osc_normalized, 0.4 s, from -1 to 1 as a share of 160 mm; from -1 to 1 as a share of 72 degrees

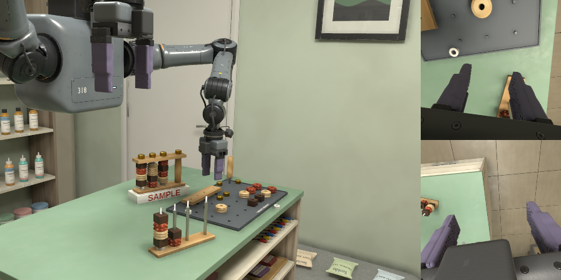R 511 -428 515, 0 0 -100, 0 -100 0, 94. L 376 227 172, 0 0 -100, 91 -41 0, 52. Base. Camera 926 -977 563, -41 89 -20, 90 43 4

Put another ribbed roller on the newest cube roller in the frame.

[0.000, 0.000, 0.000, 0.000, 0.000, 0.000, -1.00, 0.015, 0.439, -0.272, 0.000, 0.000, 0.000, -0.11, 0.000, 0.000, 0.000]
